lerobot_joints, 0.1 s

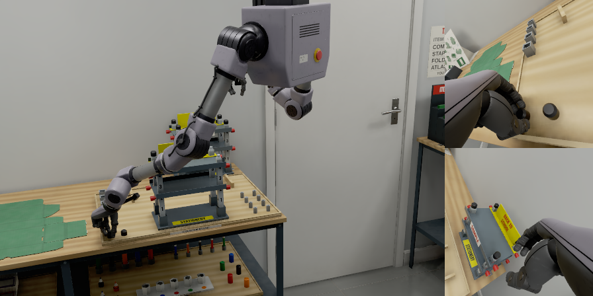R joints 13 13 127 12 -102 8, 480 -311 1250, 0 0 -100, 100 0 0, 38, tips 15 20 124, 23 73 125, 5 73 126, -11 40 66, -27 38 59. L joints 10 24 52 49 -32 -35, 458 482 873, 0 0 -100, -100 6 0, 18, tips 15 -28 125, 22 -61 125, 5 -60 126, -11 -40 66, -27 -37 60. Torso joints 726. Base. Camera -992 1493 1738, 63 -72 -31, -76 -65 -4
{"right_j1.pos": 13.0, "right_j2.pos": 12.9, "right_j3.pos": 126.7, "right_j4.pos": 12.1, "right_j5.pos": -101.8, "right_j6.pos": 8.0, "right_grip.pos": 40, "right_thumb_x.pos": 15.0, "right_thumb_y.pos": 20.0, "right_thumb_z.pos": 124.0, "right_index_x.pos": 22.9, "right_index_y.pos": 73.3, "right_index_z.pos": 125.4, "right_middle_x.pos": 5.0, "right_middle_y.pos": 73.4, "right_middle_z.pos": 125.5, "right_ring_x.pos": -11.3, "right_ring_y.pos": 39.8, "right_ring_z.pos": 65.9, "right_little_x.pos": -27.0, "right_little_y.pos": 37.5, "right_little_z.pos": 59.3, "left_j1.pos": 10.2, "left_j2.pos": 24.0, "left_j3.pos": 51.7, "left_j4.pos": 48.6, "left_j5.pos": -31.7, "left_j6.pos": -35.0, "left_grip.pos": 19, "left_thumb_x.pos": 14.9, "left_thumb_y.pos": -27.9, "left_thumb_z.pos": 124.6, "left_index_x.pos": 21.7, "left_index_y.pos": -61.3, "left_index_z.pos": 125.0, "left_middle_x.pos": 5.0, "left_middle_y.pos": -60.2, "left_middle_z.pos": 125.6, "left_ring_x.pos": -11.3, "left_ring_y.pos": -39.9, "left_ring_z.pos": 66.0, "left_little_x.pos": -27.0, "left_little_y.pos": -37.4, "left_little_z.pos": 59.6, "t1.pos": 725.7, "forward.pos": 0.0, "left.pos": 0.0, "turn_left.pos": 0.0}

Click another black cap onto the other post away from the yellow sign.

{"right_j1.pos": 13.0, "right_j2.pos": 12.9, "right_j3.pos": 126.7, "right_j4.pos": 12.1, "right_j5.pos": -101.9, "right_j6.pos": 7.9, "right_grip.pos": 40, "right_thumb_x.pos": 15.1, "right_thumb_y.pos": 19.9, "right_thumb_z.pos": 124.0, "right_index_x.pos": 23.1, "right_index_y.pos": 73.4, "right_index_z.pos": 125.4, "right_middle_x.pos": 5.0, "right_middle_y.pos": 73.5, "right_middle_z.pos": 125.5, "right_ring_x.pos": -11.6, "right_ring_y.pos": 40.6, "right_ring_z.pos": 65.3, "right_little_x.pos": -27.3, "right_little_y.pos": 37.5, "right_little_z.pos": 59.3, "left_j1.pos": 7.5, "left_j2.pos": 24.8, "left_j3.pos": 57.8, "left_j4.pos": 45.1, "left_j5.pos": -34.1, "left_j6.pos": -29.7, "left_grip.pos": 0, "left_thumb_x.pos": 18.0, "left_thumb_y.pos": -58.1, "left_thumb_z.pos": 113.6, "left_index_x.pos": 20.7, "left_index_y.pos": -49.6, "left_index_z.pos": 121.1, "left_middle_x.pos": 5.0, "left_middle_y.pos": -45.3, "left_middle_z.pos": 119.1, "left_ring_x.pos": -11.3, "left_ring_y.pos": -39.9, "left_ring_z.pos": 63.6, "left_little_x.pos": -27.0, "left_little_y.pos": -37.4, "left_little_z.pos": 56.6, "t1.pos": 725.8, "forward.pos": -0.1, "left.pos": -0.2, "turn_left.pos": 0.0}
